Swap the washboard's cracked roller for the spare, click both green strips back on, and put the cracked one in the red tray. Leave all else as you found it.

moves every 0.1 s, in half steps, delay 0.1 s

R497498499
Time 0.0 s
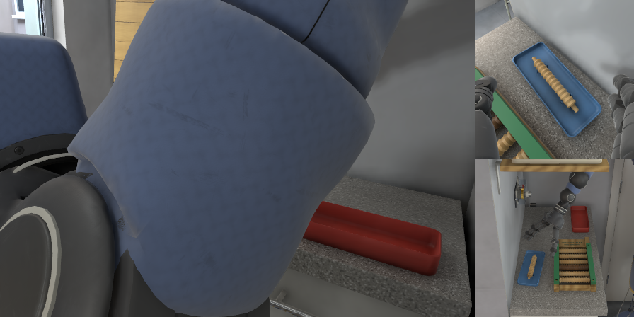C517 R498543479484573566597499524152t500408677i515590678m485590678e548419338

B498502498
B494508493
R494498501 B488517486
B481526479
R492498501 B476534472
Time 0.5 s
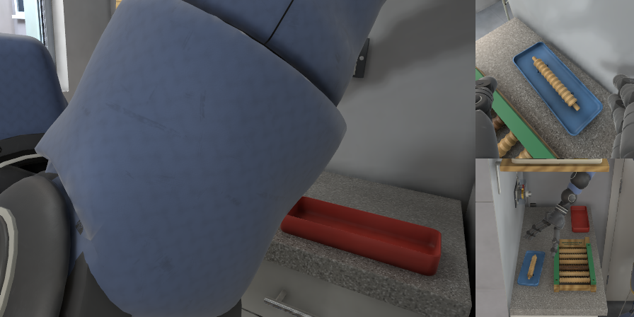C517 R495543478487573567598500519152t500408677i515590678m485590678e540419335

B472540467
B468546463
B465551459
B462554456
B461555455
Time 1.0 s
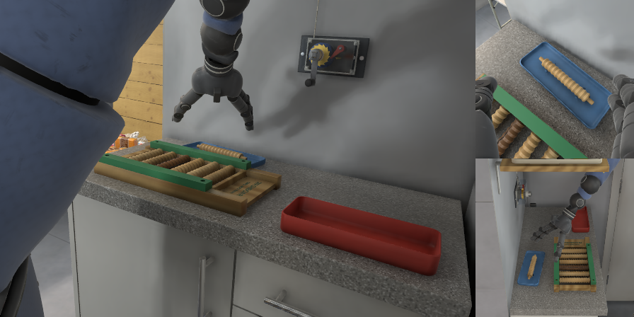C517 R487543475496573568600500506152t500408677i515590678m485590678e511419327

B461556454
B462555455
B464553457
B467548461
B470542466
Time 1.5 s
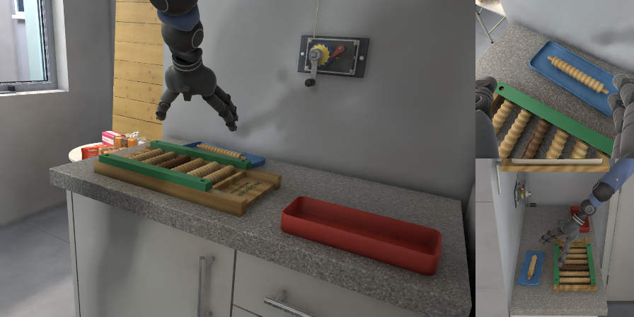C517 R477543473508573568599499489152t500408677i515590678m485590678e478419323

B475535471
B480528477
B485520484
B492511491
hold
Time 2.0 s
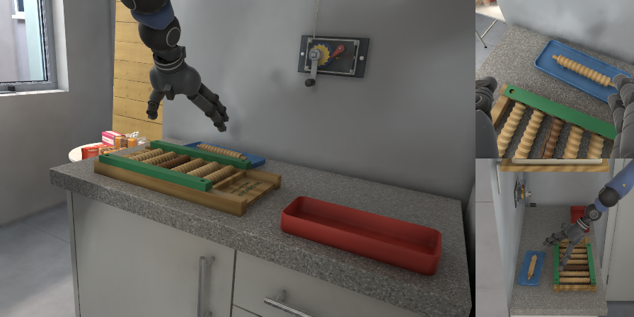C517 R472543473513573567598499482152t500408677i515590678m485590678e461419323

hold
hold
hold
hold
hold
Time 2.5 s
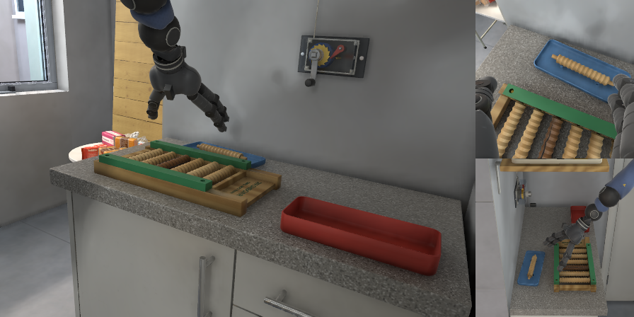C517 R473543472513573567598499482152t500408677i515590678m485590678e461419323

hold
hold
R494496492498508505500t500507500i500493500m500493500e521512489
R490494482497520514500t500512500i500488500m500488500e534518477
R485492465496536526500t500511500i500489500m500489500e517508473
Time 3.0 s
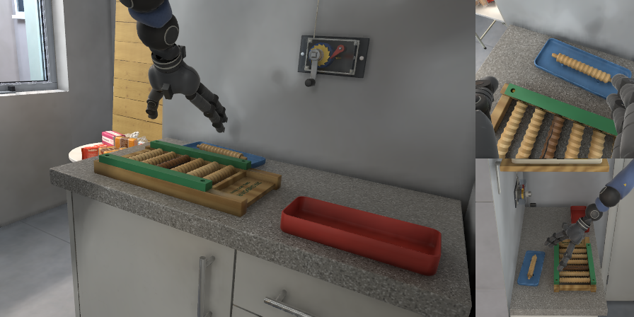C517 R472543470514575565597504475146t500415677i515583679m485583679e464420320

R479488452495550535500t500509499i500490499m500490499
R476486445493560540500t500507499i500490499m500490499
R475486441492564543500t500506500i500489500m500489500e481486471
R476490440492564543500t500506500i500488500m500488500e483488470
R479494441491564541500t500507500i500488500m500488500e488492472
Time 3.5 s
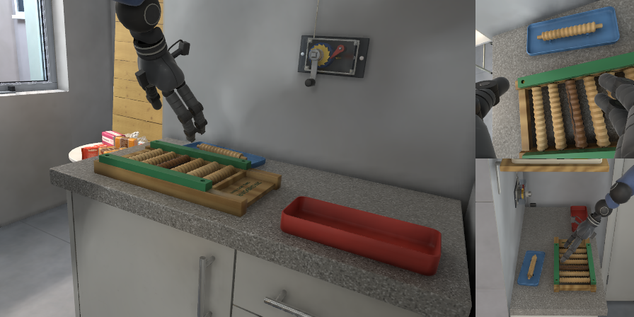C517 R467540455517583554563533430117t500427677i515566678m485566678e461418311

R476504440492568538500t500508500i500488500m500488500e489494481
R476512439494570535500t500508500i500488500m500488500e490494487
R476520439492572532500t500508500i500488500m500488500e491494493
R476524440491572530500t500509500i500488500m500488500e493496499
R477526442493570529500t500509500i500488500m500488500e497498499
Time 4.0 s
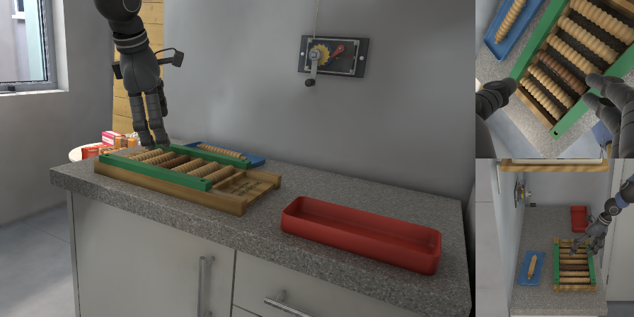C517 R460545436518591536488539409083t500441677i515547678m485547678e458416307

R480522448494564527500t500510500i500488500m500488500e502500495
R483516461495548519500t500509500i500488500m500488500
R489510474495530513500t500511500i500489500m500489500
R493504490496514506500t500512500i500495500m500495500
Rt500512500i500496500m500496500
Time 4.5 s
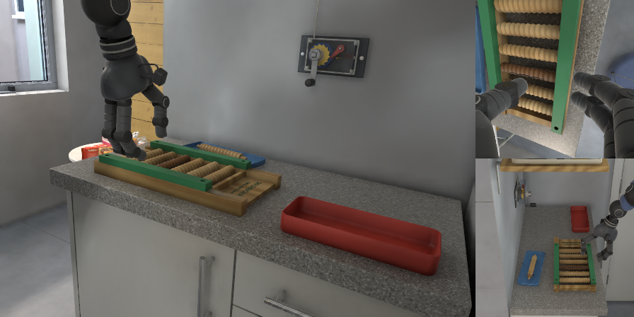C517 R458548428516595528455532417055t500455677i515532678m485532678e459416306

Rt500512500
Rt500503499i500496499m500496499
Rt500513496i500488497m500488497
Rt500503500i500498500m500498500
R496496502t500513497i500492498m500492498
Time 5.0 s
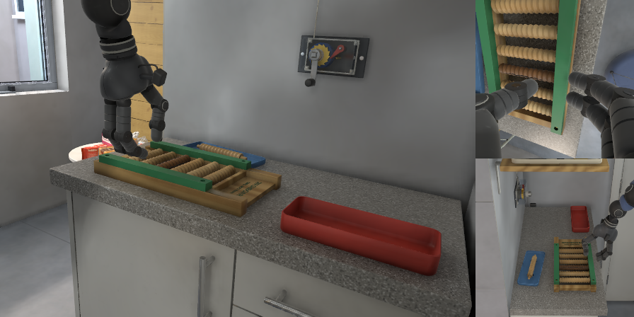C517 R458548428516595528455532417032t500470675i515524676m485524676e459416307

R494496502t500498502i500506502m500506502
hold
hold
hold
hold
R499504503496500502500t500502499i500498499m500498499
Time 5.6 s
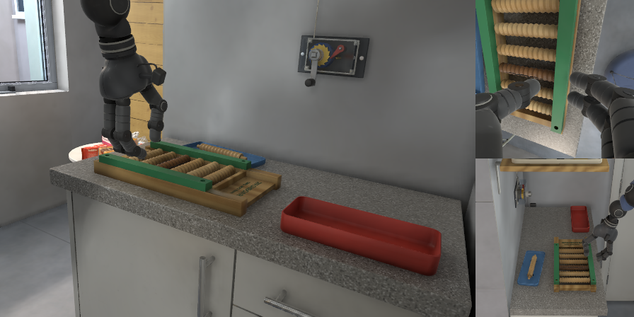C517 R457548428516595528455532417039t500468677i515530678m485530678e458416307

R502512504493500505500t500508498i500493498m500493498
R503526507490500507500t500503499i500497499m500497499
R505534507486500508500t500509498i500493499m500493499
R503534507487500506500t500497501i500503501m500503501e513512540
R500530504493500503500i500503501m500503501e511510530
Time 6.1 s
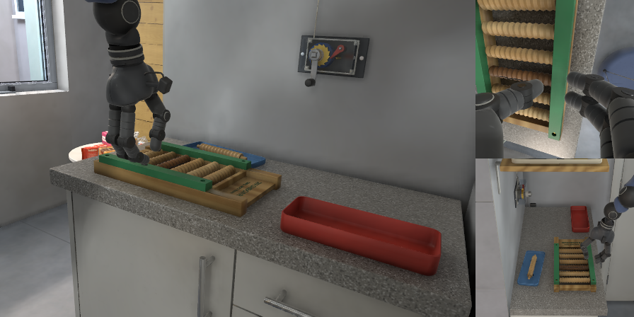C517 R459554429511597520453522414026t500475675i515524677m485524677e462419315

R496526502t500495502e513508520
R498520501e514508512
R498514501
R498508501
hold
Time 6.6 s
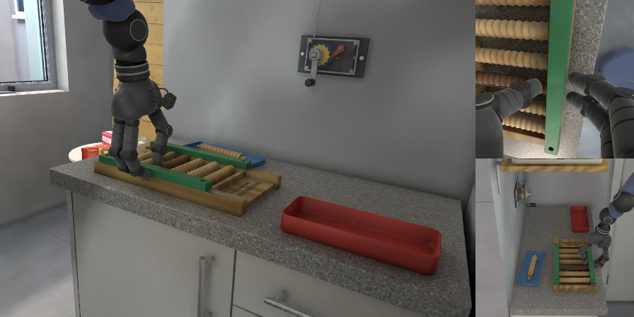C517 R459561429510598518453520414035t500470677i515528678m485528678e464420318

hold
Rt500504500i500496500m500496500
Rt500511500i500489500m500489500
Rt500509498i500494499m500494499
Rt500502500i500498500m500498500
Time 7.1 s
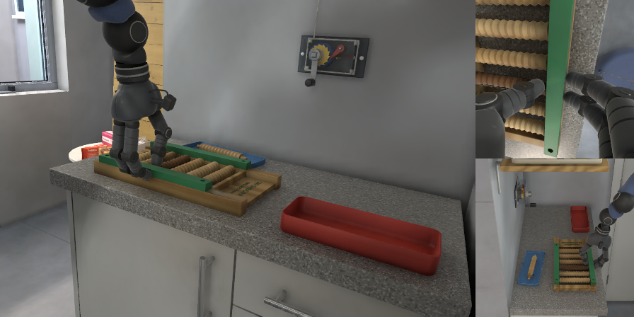C517 R459561429510598518453520414022t500478677i515522678m485522678e464420318

Rt500507498i500494498m500494498
Rt500520492i500483494m500483494
Rt500532484i500474489m500474489
Rt500534482i500472488m500472488
R496496502498500501500
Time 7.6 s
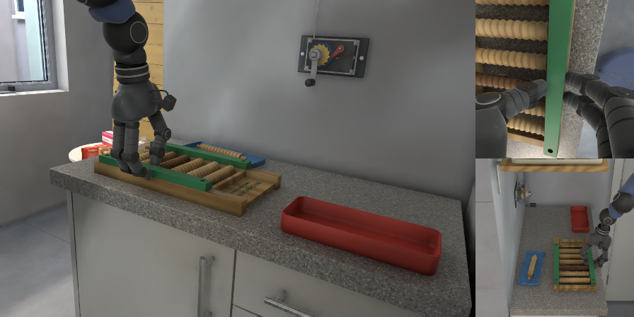C517 R459561429510598517453520414019t500480676i515521677m485521677e464420319

R497496503489500505500
R500496504482500510500
R501498506477500512500t500532483
R500496504479500511500
R497498503485500506500
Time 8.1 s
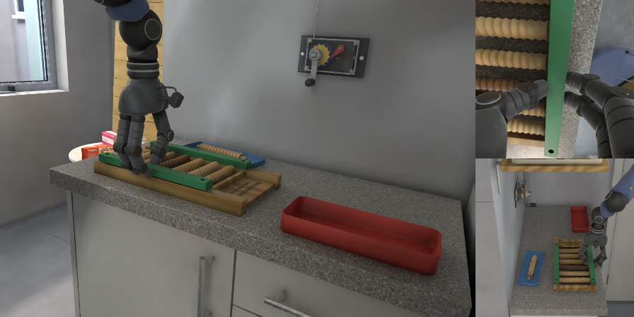C517 R459560430501600502452503412017t500482674i515522678m485522678e464421327

Rt500529485i500471487m500471487
R497500499
hold
hold
R497498497506500498500
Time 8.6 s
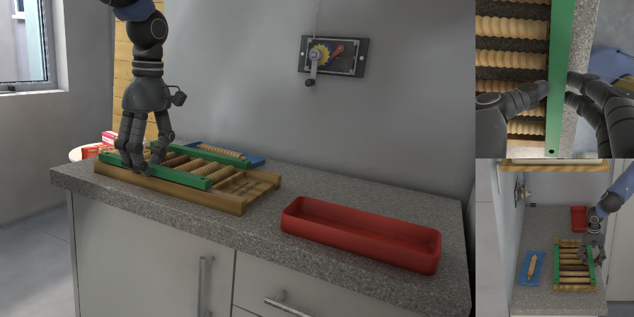C517 R459560430501600501452501412017t500482674i515522678m485522678e464421328

R497494497510500493500
R497490497510500493500e496492476
R496486500509500496500e493492479
R496482502e495494483
R498478501e497496488
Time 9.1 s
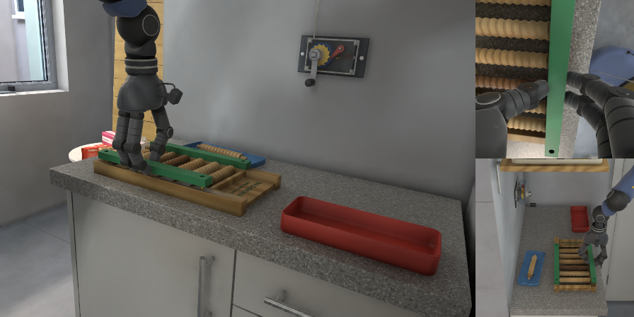C517 R459558430504600508453509412017t500482674i515522678m485522678e463420322

R498478501e496496491
R496480502t500528486i500470486m500470486e495496493
R496486502e497500497
Re502502499
hold
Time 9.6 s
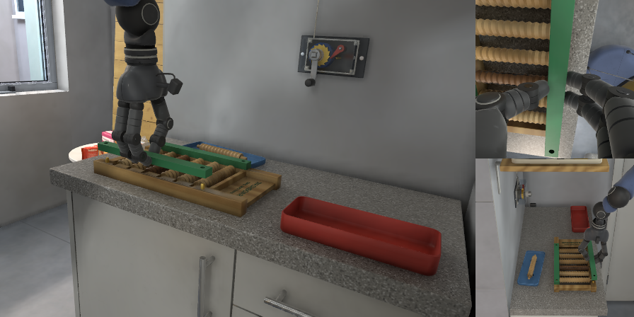C517 R459554430504600508452509412017t500482674i515522678m485522678e461418320

hold
R509498501498510501500t500526488i500471487m500471487
R526496500498522501500t500525489i500472488m500472488
R551494498497542503500t500524490i500473488m500473488
R573492497495558504500t500523490i500474488m500474488
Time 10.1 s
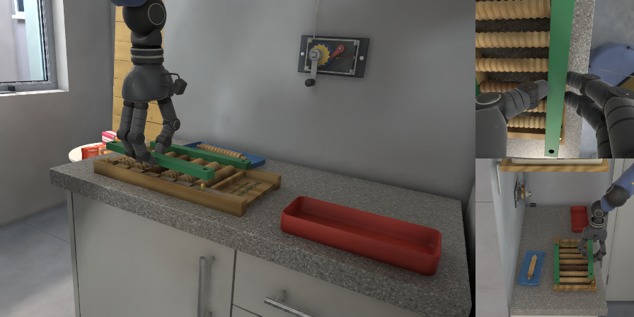C517 R467553429504600506434507425018t500481675i515521678m485521678e464420320

R587494495493568505500t500523490i500475489m500475489e530522504
R590494496493572505500t500522491i500477490m500477490e530524504
R590494496495574504500t500521492e534526503
R592496495496574502500i500478491m500478491e537528504
R593498495498574501500t500520492i500479491m500479491e538530503
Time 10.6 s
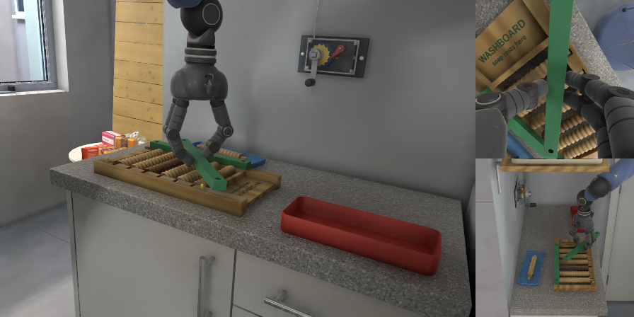C517 R490553427500600500403500477018t500480676i515521678m485521678e473427320

R593502495500574500500i500480492m500480492e540532502
R592504495499572498500t500519492i500481492m500481492e540534502
R584506497499568498500e537534506
R566514497499554498500t500518493
R547520497499538498500
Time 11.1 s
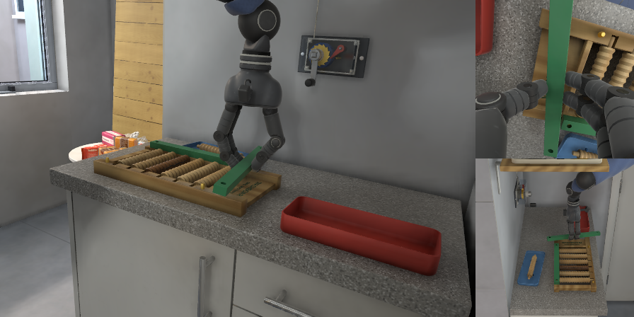C517 R513555425499600500408499539019t500480676i515521678m485521678e483435320

R523526499501522497500
R507524501
R498516501
R496508502t500513495i500486495m500486495
R496502502t500505499i500495499m500495499
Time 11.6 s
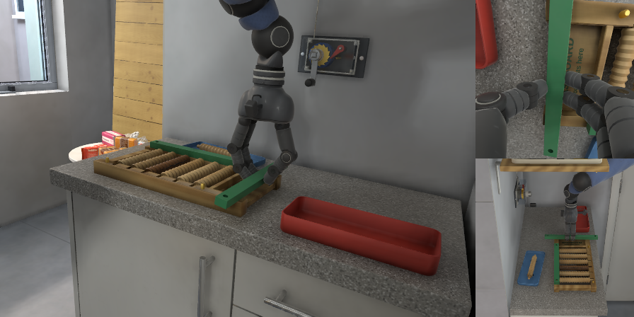C517 R517561425500600500412500548019t500479676i515521678m485521678e487440321

Rt500499500i500501500m500501500
Rt500498500i500502500m500502500
Rt500497500i500503500m500503500
Rt500496500i500504500m500504500
Rt500495500i500504500m500504500
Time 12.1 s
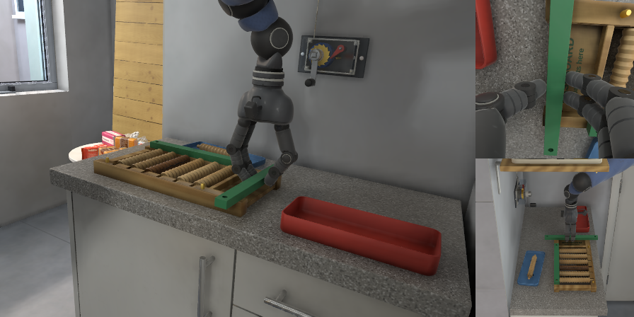C517 R517561425500600500412500548028t500475676i515525678m485525678e487440321

Rt500496500
Rt500497500
hold
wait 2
R498492501
R498486501
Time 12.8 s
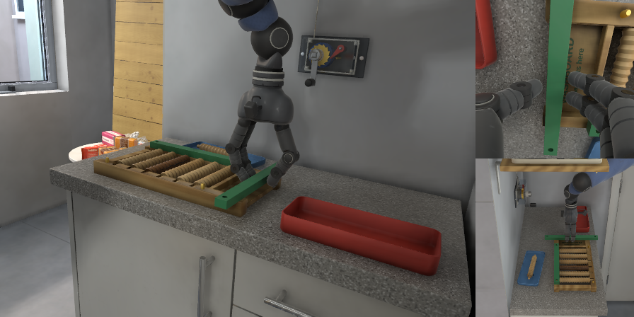C517 R517561425500600500412500548033t500471676i515527678m485527678e487439321

R496476502
R494468502499502498500t500499500i500501500m500501500
R489464509504512498500e491490493
R478468520510524498500e499498478
R464470533519542494500i500501500m500501500e515510463
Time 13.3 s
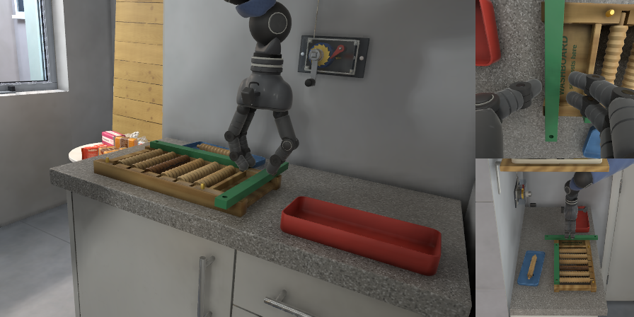C517 R515553427501600504417499555035t500470676i515528678m485528678e485437318

R453474547527556491500e523518457
R442478553533566490500e522520466
R438480557534570492500e517516484
R437484562532572497500e510512509
R438492564528572505500e509512531
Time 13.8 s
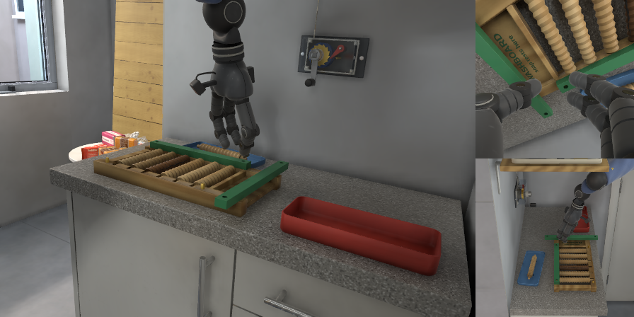C517 R501548442518595524462484591036t500470676i515529678m485529678e488440314

R438502564525572513500e512518547
R438508564522574521500e516524556
R440512563520570526500e518530557
R445510559519564524500e516530552
R456508545515550520500e513524540
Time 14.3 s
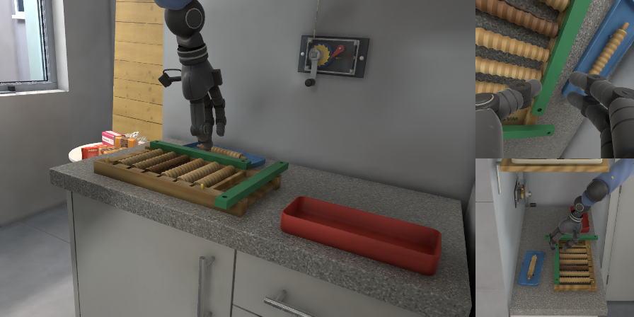C517 R485550460520593530534465587036t500470676i515529678m485529678e490445329

R471504528510532513500
R486502513505516507500
R495500504
hold
hold
R496500502493498503500i500499500
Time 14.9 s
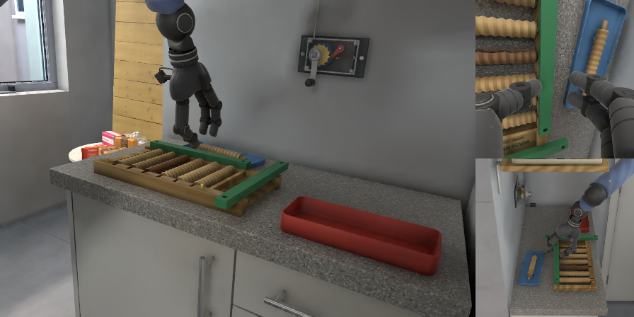C517 R482551462519593531545464582036t500470676i515529678m485529678e491447332

R499504503484500509500
R501508508470500515500
R504512509459500522500
R503514512454500524500
R502516510452500525500e440504628
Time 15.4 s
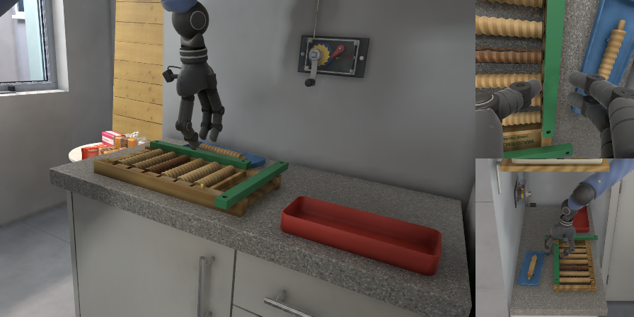C517 R483553463505600508547490587035t500470676i515528678m485529678e486447350

R499518507461500521500e431496617
R498520505471500515500e435494591
R500522500483500507500e461500556
R500524500e491510525
R502518499e506512508
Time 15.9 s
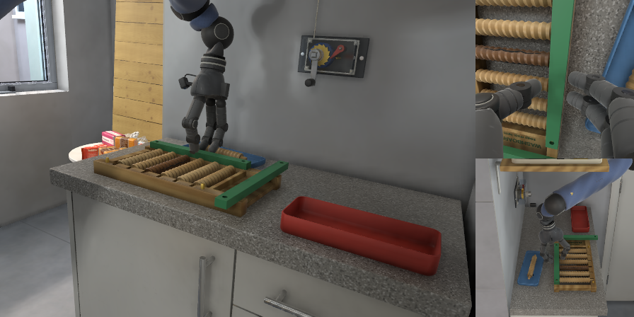C517 R483559464490598482547520586035t500470676i515528678m485529678e474447370

R500512500t500503500i500496500m500496500e508510503
Rt500511500i500489500m500488500e505506502
Rt500507498i500494498m500494498
Rt500521493i500485495m500485495
Rt500529486i500477490m500478490
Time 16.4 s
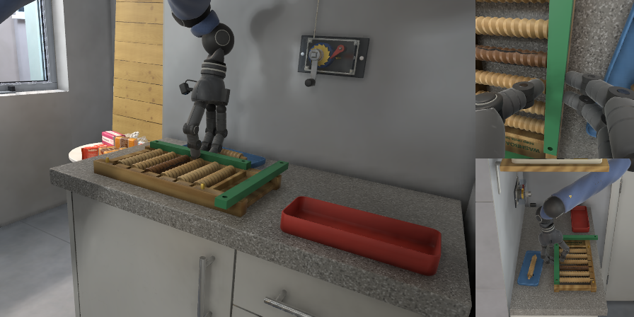C517 R483561464491598482547521586023t500476676i515522678m485522678e475448371

Rt500532484i500474489m500475489
R497502499502500499500i500474489m500475490
R497502497509500496500
R495500498518500490500
R496500495523500488500
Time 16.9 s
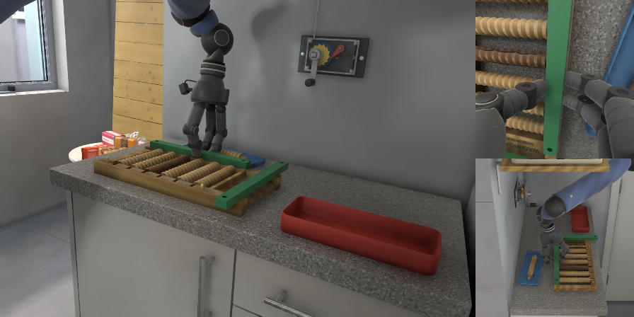C517 R483561463494599488547514587018t500480674i515520677m485520677e478447365

R496500495526500489500
R495502498518500492500t500528487i500473488m500474488
hold
hold
R499502503494500502500
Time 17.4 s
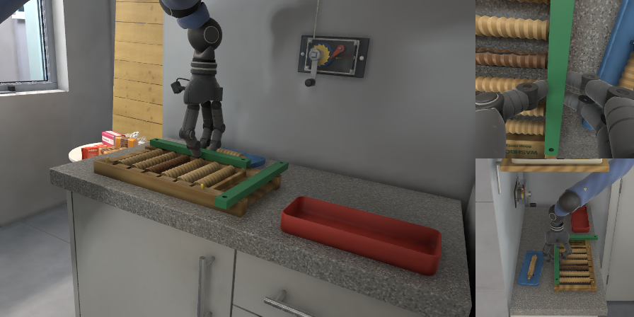C517 R483560463500600499548501588017t500481673i515521678m485521678e484447355

R500498504490500507500
R500494504490500507500
R499488503493500503500
R498480501e483490512
R498478501e486488502
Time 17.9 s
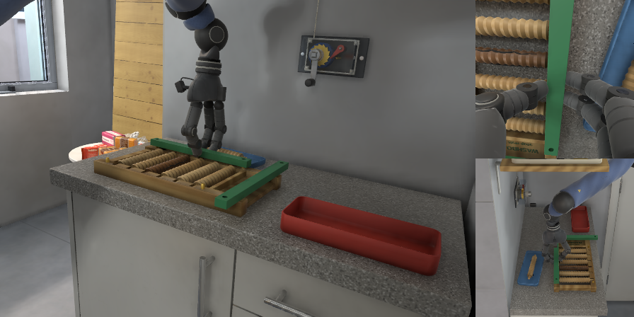C517 R483559463496600492548509587018t500481673i515521678m485521678e480446361

R497478499
R498480501
R498486501
hold
hold
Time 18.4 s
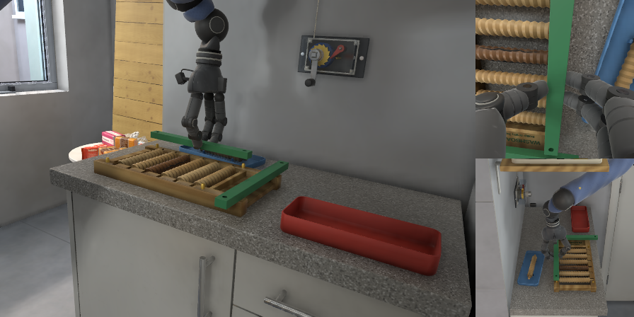C517 R483555463496600492548509587018t500481673i515521678m485521678e478444360

Rt500527488i500472487m500473487
hold
R500496496500494500500
R510496487502484499500
R523494473504466500500
R537490456506446499500e504476448
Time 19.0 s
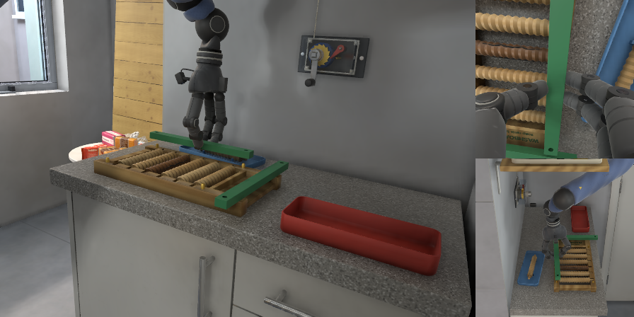C517 R485555461497600492540508591018t500481674i515521678m485521677e478443356

R549488442506432499500e501468432
R553486436508428499500e502470425
R555490435506424499500e502474425
R555492435504422500500e499476433
R556496437503422501500e496478441
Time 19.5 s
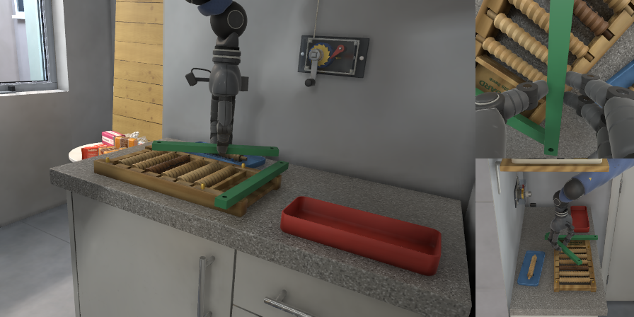C517 R499553445500600498476502597018t500481674i515521678m485521677e478435337

R556500439502424499500e492478451
R554504439500426500500e490482461
R551506441500428500500e488484468
R540510452499440498500e494490476
R527512467499460498500e507502486
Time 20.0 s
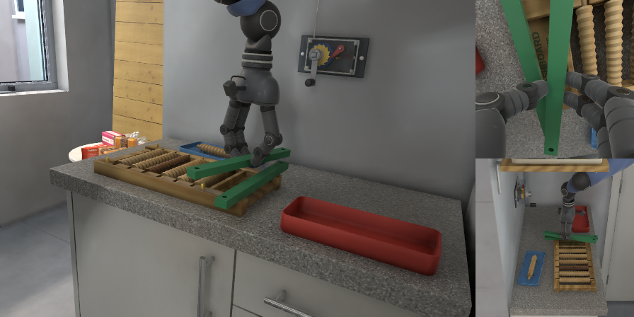C517 R515554428500600500417500556018t500481674i515521678m485521677e475429326

R514514483499478498500e522516490
R504510494e525522493
R500504500t500514495i500485495m500486495e519516498
Rt500501500i500499500m500499500e511510504
R496498502t500499500i500501500m500501500
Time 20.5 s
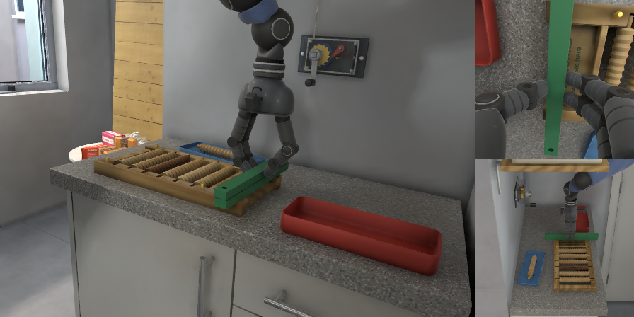C517 R517557425500600500412500548019t500480674i515521678m485521678e479432323

Rt500498500i500503500m500503500
Rt500497499i500503499m500503499
hold
Rt500498500i500503500m500502500
Rt500497501m500502500
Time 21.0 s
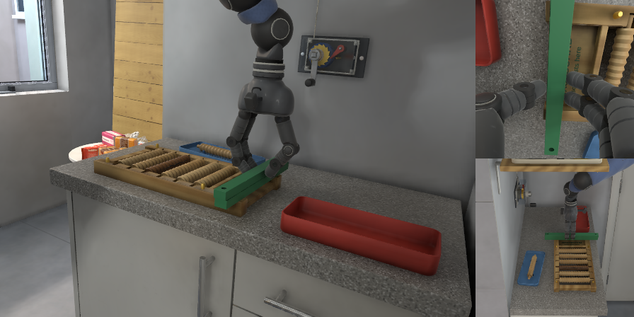C517 R517557425501600500412501548027t500476674i515525678m485525677e479432323

R496494502t500496502
R496490502
R498480501
R498472501t500498501m500501501
R496470502
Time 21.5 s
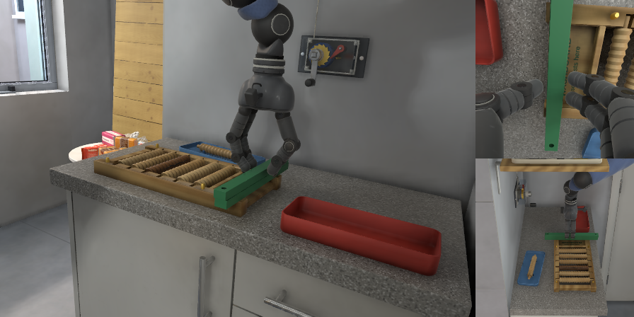C517 R517554425500600500412500548032t500472676i515527678m485527678e478431323

R496476502
R498486501
R498494501
hold
hold
Rt500497501i500504501m500503501
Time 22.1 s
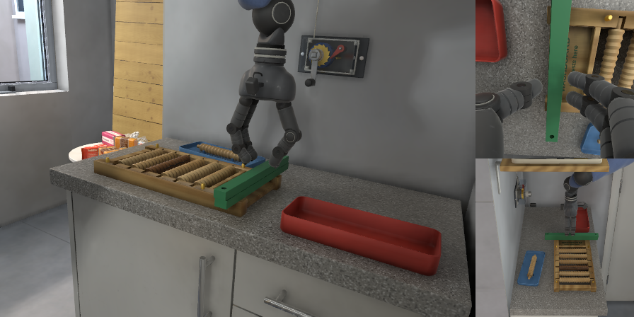C517 R517551425501600500412500548033t500471676i515527678m485528678e476430323

Rt500481505i500519504m500518504
Rt500463506i500535505m500540505
Rt500448501i500552501m500549501
Rt500454495i500547496m500545495
Rt500473494m500528494
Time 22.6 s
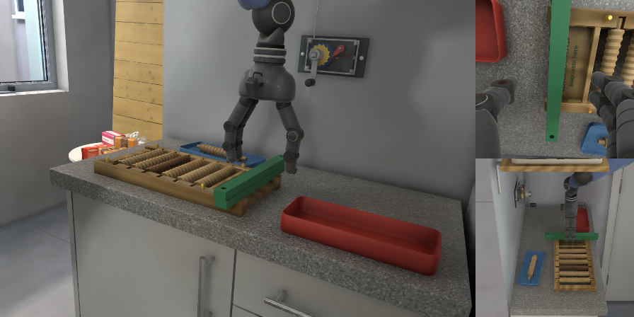C517 R517551425501600500412501548145t500415679i515583681m485582681e476430323

Rt500487496
hold
Rt500498499
R492496506502504499500t500509500i500492500m500492500
R483494512506514499500t500512500i500488500m500488500
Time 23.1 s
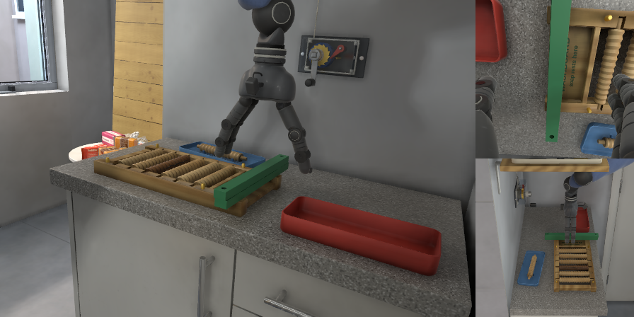C517 R516550426501600501414500551150t500413677i515585679m485585679e477430322

R466492523514532496500t500511500m500489500e521512467
R449488533523550492500t500509499i500490499m500490499e526516450
R434486544531562491500t500507499i500490499m500490499e538530447
R429484548534568492500t500506500i500489500m500489500e537530460
R430488550527570493500t500506500i500489500m500488500e517516499
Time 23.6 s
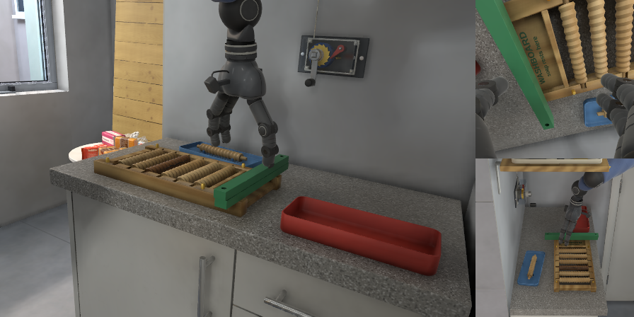C517 R502548436514597520450489586119t500426677i515568678m485568678e483435312

R429494552516570497500t500507500i500488500m500488500e493498549
R430504554502570504500t500508500i500489500m500488500e478494595
R438512553485566511500t500508500i500488500m500488500e470496628
R445518550475562517500t500508500i500488500m500488500e467508645
R447520549469562520500t500509500i500488497m500488495
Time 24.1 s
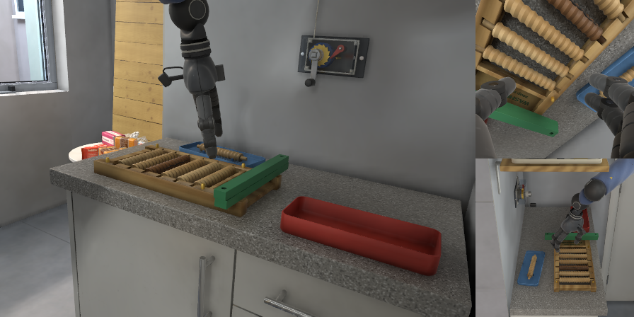C517 R487550449517598504504495600093t500437677i515552678m485551678e477434338

R446522547469562520500t500509500i500488491m500488490e462530649
R449524544471556519500t500510500i500487485m500487483e450522631
R458524533478544514500t500509500i500492488m500496493e445512604
R476524519486526508500t500511494i500497493m500497493e470512563
R490524507t500512488i500499495m500499496
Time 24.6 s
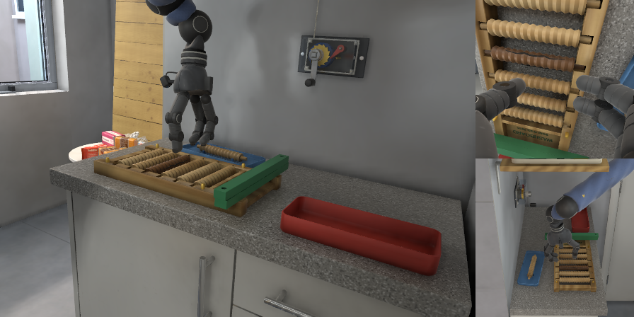C517 R475557458498598478546520586062t500451676i515536663m485537664e466438368

R499520498500502500500t500512485i500499497
R499512498t500510491i500497497m500498498
R497504499t500510500i500493497m500493497
Rt500499500i500501500m500500499
Rt500500497i500500501m500499500
